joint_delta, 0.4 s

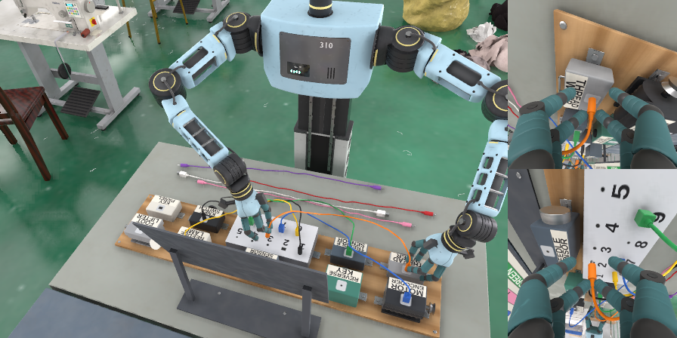R joints 73 37 -102 95 -98 47 52, 467 -51 142, 8 39 -92, -99 -9 -12, 43, tips 18 -30 131, 19 29 131, -19 9 130, -19 -9 130. L joints 67 70 -110 78 -54 45 0, 421 380 73, 7 -43 -90, 96 26 -6, 44, tips 19 30 131, 19 -30 131, -19 -15 130, -19 12 131. Torso joints 864. Base. Camera 1119 225 1085, -65 -29 -70, -33 94 -7

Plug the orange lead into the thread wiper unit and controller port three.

R460533514508483447653499i500500500m500485493r500515493 L500500500500500500500499i500500500m500501501r500500499 B500500500
